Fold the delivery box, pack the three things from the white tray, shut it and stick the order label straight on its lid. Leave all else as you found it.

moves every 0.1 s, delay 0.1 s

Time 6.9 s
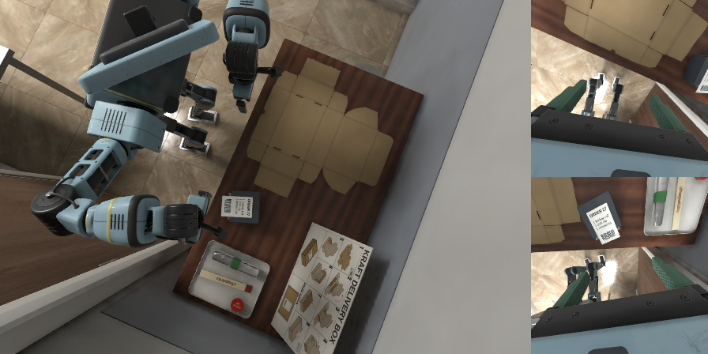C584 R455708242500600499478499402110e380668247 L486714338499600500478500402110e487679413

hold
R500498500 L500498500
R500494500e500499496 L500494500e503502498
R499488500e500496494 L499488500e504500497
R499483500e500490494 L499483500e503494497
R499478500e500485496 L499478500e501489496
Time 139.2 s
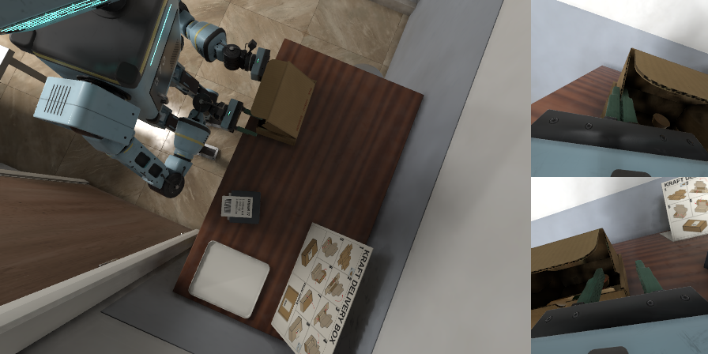C584 R494751315594513468468496405056e412742263 L522752375597500475475491404002e408754436

R511489463495488526500e496467454
R518486474495487526500e500474469
R519485481495486524500e505479479
R517482487495483522500e512477482
R511478497494478520500
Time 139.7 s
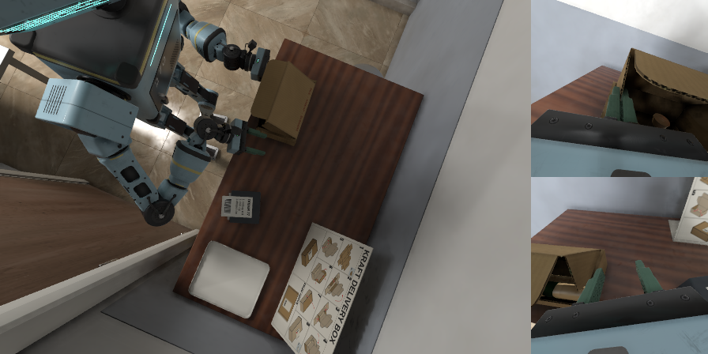C584 R502743301584552488500478402056e413728245 L522752375597500475475491403002e408754436

R505476505494473518500
R503476511496469515500
R504477515498467513500
R505478519497467509500
R504480523496467505500
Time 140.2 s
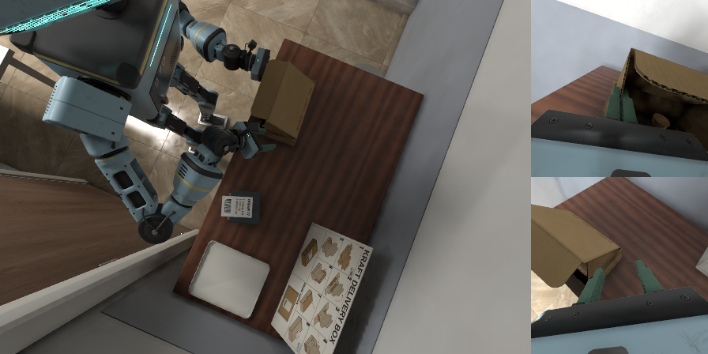C584 R505730307564572525557476421056e423708236 L522752375597500475475491403002e408754436

R501484527495466501500
R498487532495466498500
R497490539495469497500
R500493546496476497500
R506497552497488498500
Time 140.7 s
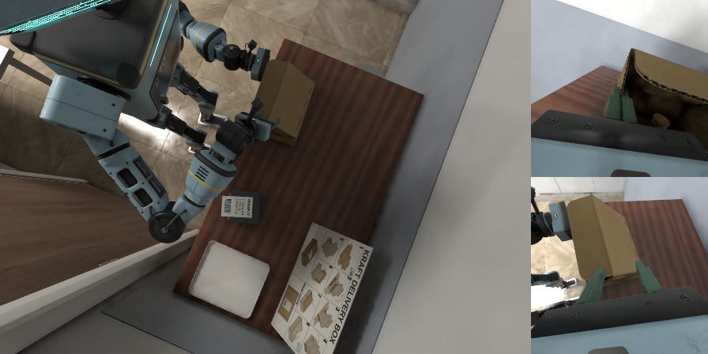C584 R505723327544575550589469467056e436703241 L522752375597500475475491403002e408754436

R510502556497497499500
R512505557497501499500
R512507551497501499500
R509509535498501499500
R505512518499501499500
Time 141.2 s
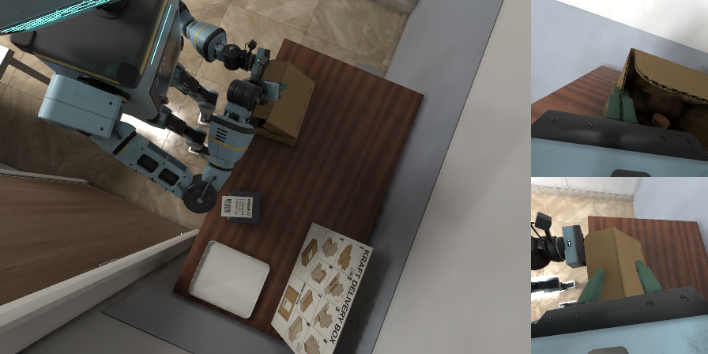C584 R511726353544577546589466471056e455707262 L522752375597500475475491404002e408754436

R503516506
R503515501
hold
R501502499
hold
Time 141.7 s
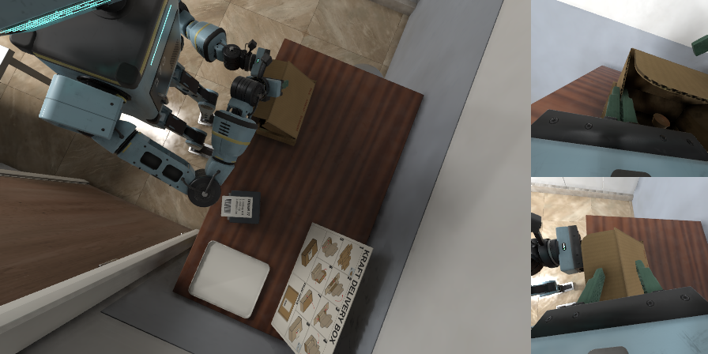C584 R512731355545577546589466470056e455709263 L522752375597500475475491403002e408754436

hold
L500500500500500501520
hold
L500501500
hold
L496500501
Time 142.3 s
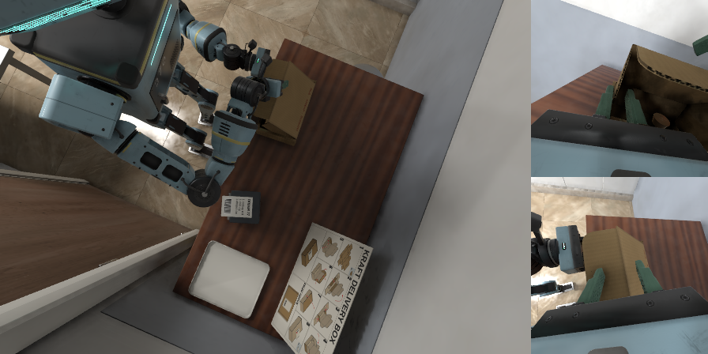C584 R512731355545577546589466470055e455709263 L522752375597501475475491404022e408754436

R500500499 L486499503501501499500
L479498505503502500500
L480498508503502502500
L490498512502502505500e502494529
L503499518501502509500e524495542
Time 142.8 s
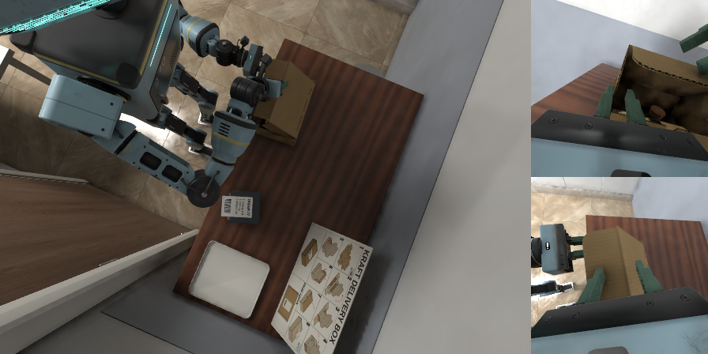C584 R512731355545577546589466470055e454709263 L514752379596505473473494404022e403751445

L512499523500503513500e537494548
Re502497499 L515500525500503515500e540490547
R500500500 L516499522500503515500
L518499517500504519500
L519501512500506522500
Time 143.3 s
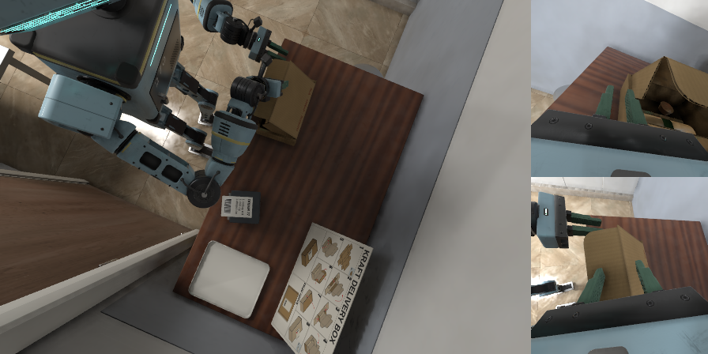C584 R512731355545577546589466470055e455708262 L522751390589531467470485406022e426745468

L524502505500507524500
L530504496500507525500
R500500499 L536504489500507525500
L541504485499507526500
L545505483498508528500
